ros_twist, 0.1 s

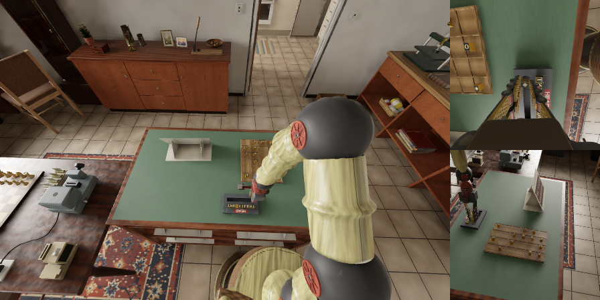R 408 139 67, 12 2 -99, -97 -19 -12, 19. Base. Camera 49 211 943, 58 14 -80, 23 -97 0

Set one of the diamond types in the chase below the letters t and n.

twist: {linear: {x: 0.003, y: 0.004, z: -0.017}, angular: {x: 0.00, y: 0.00, z: 0.00}}
gripper: {position: 0.014}
cmd_vel: {linear: {x: 0.000, y: 0.000}, angular: {z: 0.00}}
